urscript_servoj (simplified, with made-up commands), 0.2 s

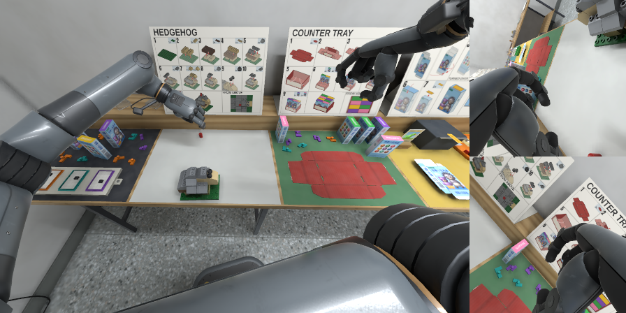R joints 124 135 -91 140 101 -80 30, 399 -378 304, -1 -1 -100, 100 1 -1, 23, tips 17 19 108, 26 74 109, 6 44 74, -13 40 66. L joints 75 41 -57 73 125 -75 -98, 621 3 111, 24 -36 -90, 67 74 -12, 22, tips 17 -19 108, 26 -73 109, 6 -43 74, -13 -40 66. Torso joints 525. Head -14 51. Camera 124 -19 495, 61 -15 -77, -24 -97 0
right: servoj([2.1624, 2.3633, -1.5915, 2.4429, 1.7547, -1.4050, 0.5242])
right: rq_move(193)
right: set_thumb([0.017, 0.019, 0.108])
right: set_index([0.026, 0.074, 0.109])
right: set_middle([0.006, 0.044, 0.074])
right: set_ring([-0.013, 0.040, 0.066])
left: servoj([1.3008, 0.7207, -0.9889, 1.2780, 2.1733, -1.3153, -1.7020])
left: rq_move(196)
left: set_thumb([0.017, -0.019, 0.108])
left: set_index([0.026, -0.073, 0.109])
left: set_middle([0.006, -0.043, 0.074])
left: set_ring([-0.013, -0.040, 0.066])
set_torso([0.525])
set_head([-0.2464, 0.8843])

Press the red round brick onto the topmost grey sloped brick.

right: servoj([2.1652, 2.3605, -1.5879, 2.4390, 1.7589, -1.4099, 0.5243])
right: rq_move(192)
right: set_thumb([0.018, 0.019, 0.108])
right: set_middle([0.006, 0.043, 0.074])
right: set_ring([-0.013, 0.041, 0.066])
left: servoj([1.3056, 0.6588, -1.0466, 1.1739, 2.1102, -1.1737, -1.6307])
left: set_thumb([0.016, -0.020, 0.107])
left: set_middle([0.006, -0.044, 0.074])
set_torso([0.523])
